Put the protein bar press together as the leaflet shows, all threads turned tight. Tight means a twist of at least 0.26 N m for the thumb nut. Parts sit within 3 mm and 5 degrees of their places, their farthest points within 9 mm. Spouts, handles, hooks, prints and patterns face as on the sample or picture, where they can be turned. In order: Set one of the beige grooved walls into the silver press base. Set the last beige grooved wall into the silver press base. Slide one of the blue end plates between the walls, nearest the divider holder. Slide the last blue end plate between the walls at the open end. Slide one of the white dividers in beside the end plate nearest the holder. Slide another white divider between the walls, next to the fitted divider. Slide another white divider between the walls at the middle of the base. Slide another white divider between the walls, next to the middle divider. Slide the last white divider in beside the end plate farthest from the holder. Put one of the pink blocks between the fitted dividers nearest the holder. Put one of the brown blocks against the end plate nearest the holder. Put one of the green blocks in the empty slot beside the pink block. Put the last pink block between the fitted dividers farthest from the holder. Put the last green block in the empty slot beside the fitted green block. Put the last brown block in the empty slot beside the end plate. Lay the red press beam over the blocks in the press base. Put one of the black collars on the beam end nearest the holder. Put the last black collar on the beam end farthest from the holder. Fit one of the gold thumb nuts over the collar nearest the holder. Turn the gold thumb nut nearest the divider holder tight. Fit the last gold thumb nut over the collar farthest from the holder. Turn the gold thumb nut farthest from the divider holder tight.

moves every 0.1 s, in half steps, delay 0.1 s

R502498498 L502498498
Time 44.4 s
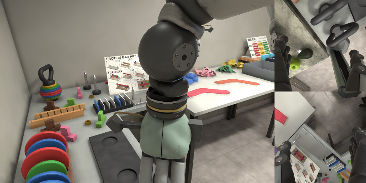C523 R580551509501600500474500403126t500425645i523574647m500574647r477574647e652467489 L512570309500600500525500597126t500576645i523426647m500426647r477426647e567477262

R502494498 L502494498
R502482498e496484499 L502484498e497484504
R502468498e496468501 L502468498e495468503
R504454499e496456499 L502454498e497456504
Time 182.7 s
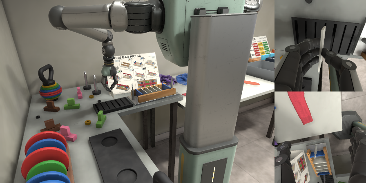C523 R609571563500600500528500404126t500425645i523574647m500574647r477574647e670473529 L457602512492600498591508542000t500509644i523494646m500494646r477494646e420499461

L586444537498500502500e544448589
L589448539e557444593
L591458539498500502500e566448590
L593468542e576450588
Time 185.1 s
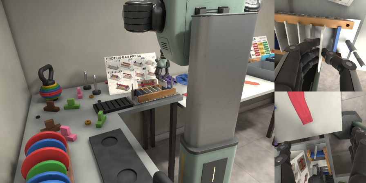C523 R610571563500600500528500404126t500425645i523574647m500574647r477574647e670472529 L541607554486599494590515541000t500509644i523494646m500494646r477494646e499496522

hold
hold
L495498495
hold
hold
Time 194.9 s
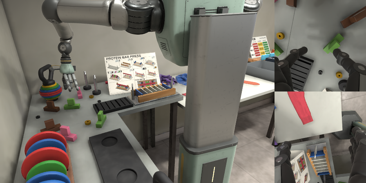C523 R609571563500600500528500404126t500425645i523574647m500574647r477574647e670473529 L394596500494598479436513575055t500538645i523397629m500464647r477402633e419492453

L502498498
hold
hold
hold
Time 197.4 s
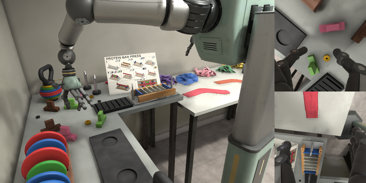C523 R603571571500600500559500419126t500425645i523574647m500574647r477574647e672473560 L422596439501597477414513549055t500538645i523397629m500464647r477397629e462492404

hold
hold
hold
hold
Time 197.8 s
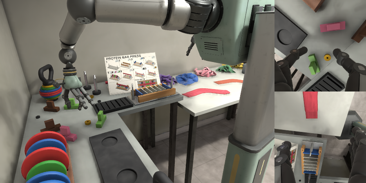C523 R605571571500600500559500419126t500425645i523574647m500574647r477574647e673473560 L424596440501597478414512549055t500538645i523397629m500464647r477397629e462492404

L495502495500498502500
L491504491497496504500
L482508485495490505500
L471512480491486509500
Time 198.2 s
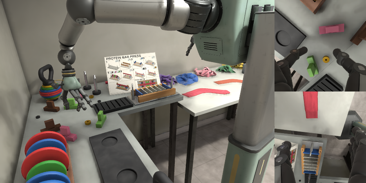C523 R604571571500600500559500419126t500425645i523574647m500574647r477574647e673473560 L422597438500597476412512547055t500538645i523397629m500464647r477397629e462492404

L460520472488482510500
L456526471488482512500e496526544
L467530477488482510500e496536540
L480532483489486508500e496532542
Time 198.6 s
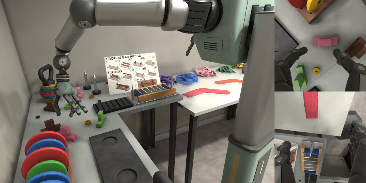C523 R604571571500600500559500419126t500425645i523574647m500574647r477574647e673473560 L413602433497595468406508534055t500538645i523397629m500464647r477397629e461495411

L493528491493492505500
L501520496
L502510498
hold
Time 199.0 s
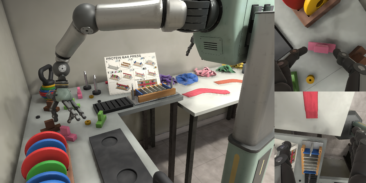C523 R604571571500600500559500419126t500425645i523574647m500574647r477574647e673472560 L411608431496593464404507528055t500538645i523397629m500464647r477397629e461500417

hold
L504498499
L504500499
L504506501
L504514501500500502500
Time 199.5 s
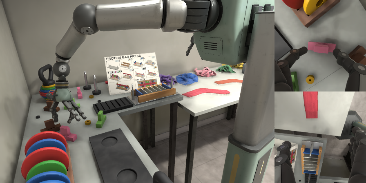C523 R604571571500600500559500419126t500425645i523574647m500574647r477574647e673472560 L411608431496593464404507529055t500538645i523397629m500464647r477397629e461501417

L502526500498500502500
L502534502e503534523
L504534503
L504528499
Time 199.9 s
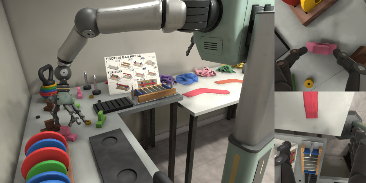C523 R604571571500600500559500419126t500425645i523574647m500574647r477574647e673473560 L411614432495593463404507529055t500538645i523397629m500464647r477397629e461505420

L502520498
L502516498
L502508498
hold
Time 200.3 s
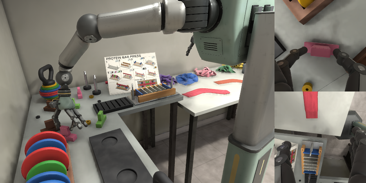C523 R604571571500600500559500419126t500425645i523574647m500574647r477574647e673473560 L411619432495593463404507529055t500538645i523397629m500464647r477397629e462509421

hold
Lt500498500m500502500
Lt500495500m500505500
hold
Lt500495500m500505500
Lt500495500m500505500
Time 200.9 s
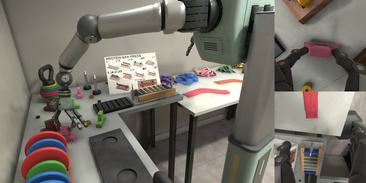C523 R604571571500600500559500419126t500425645i523574647m500574647r477574647e673473560 L411620432495593463404507529049t500535645i523397629m500468647r477397629e462509422

Lt500495500m500505500
Lt500495500m500505500
Lt500495500m500505500
Lt500494498i500501501m500510497r500501501
Lt500481494i500505505m500529489r500504503
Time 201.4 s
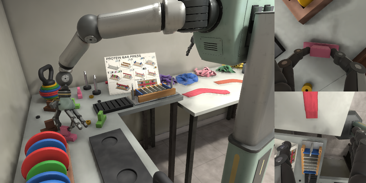C523 R604571571500600500559500419126t500425645i523574647m500574647r477574647e673473560 L411620432495593463404507529039t500529645i523397629m500472647r477397629e462509422

Lt500470487i500506505m500544477r500506505
Lt500467485i500506505m500546474r500506505
Lt500467485i500506505m500547473r500506505
Li500506505r500506505
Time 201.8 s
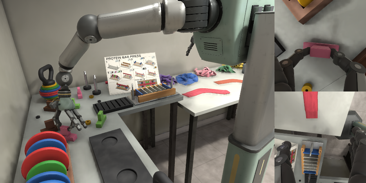C523 R604571571500600500559500419126t500425645i523574647m500574647r477574647e673473560 L411620432495593463404507529035t500528644i523403634m500475646r477402633e462509421

Li500507505r500507505
Lr500506504
hold
L504496499t500468486i500504502r500504502
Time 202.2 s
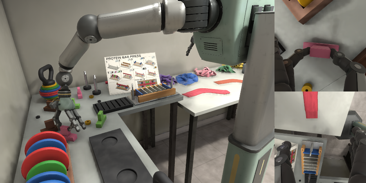C523 R604571571500600500559500419126t500425645i523574647m500574647r477574647e673473560 L411620432495593463404507529035t500527644i523410639m500474646r477410639e462509421

L504484499i500504502r500504502
L506470503i500504503r500505502
L518452515500502502500i500505503r500505503
L536440531i500503502r500505503
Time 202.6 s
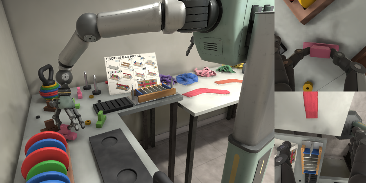C523 R604571571500600500559500419126t500425645i523574647m500574647r477574647e673473560 L411617432495593463404507529035t500527644i523414642m500474646r477415642e461507420

L555438552500506500500i500499499r500505502
L566446564500510498500i500499499r500502501
L573454569500514498500
L575462571498516500500i500502501r500501500
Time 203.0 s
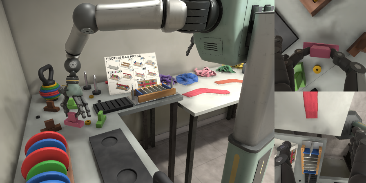C523 R604571571500600500559500419126t500425645i523574647m500574647r477574647e673473560 L421605442493593464406506533035t500527644i523416643m500474646r477421645e461500417

L575468571498516500500e504472543
L576470574500516498500e508460556
L576470574500516498500e513454565
L579470572500518500500e515466565
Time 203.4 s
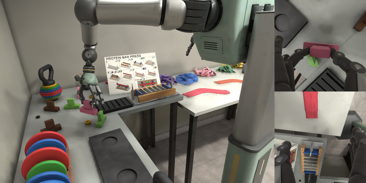C523 R604571571500600500559500419126t500425645i523574647m500574647r477574647e673472560 L436598459489593464411506545035t500527644i523418643m500474646r477422645e462493424

L577470572500518500500e519468567
L577474572500518498500e524468572
L574474573500518498500e531464577
L576474574500520498500e537464580
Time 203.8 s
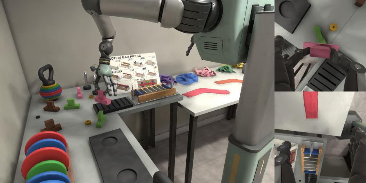C523 R605571571500600500559500419126t500425645i523574647m500574647r477574647e673472560 L453592475484593466418506556035t500527644i523418644m500474646r477422645e466485438

L577474572500520500500e538472574
L575476571500518500500e538488572
L577480572500518498500e548482576
L576482574500518498500e558474577
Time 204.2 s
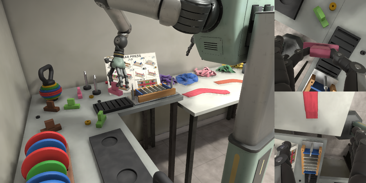C523 R605571571500600500559500419126t500425645i523574647m500574647r477574647e673473560 L468587492479593469427506568035t500527644i523418644m500474646r477422645e473479454

L575484571500518500500e560480573
L576484574502518500500
L574490573502518500500
L574498573500518498500e575496569
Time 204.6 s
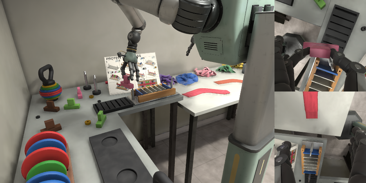C523 R605571571500600500559500419126t500425645i523574647m500574647r477574647e673473560 L485584509475593472437506577035t500527644i523418644m500474646r477422645e486475470

L574506573500518498500e585498571
L573516571502518500500
L567534566502516500500
L562550563500514498500
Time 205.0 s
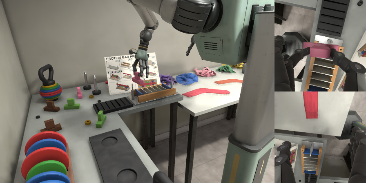C523 R605571571500600500559500419126t500425645i523574647m500574647r477574647e673472560 L501585526472593476448507585035t500527644i523418644m500474646r477422645e502475485

L551556552500510498500
L539558538502508500500
L521546519
L507530505502502500500
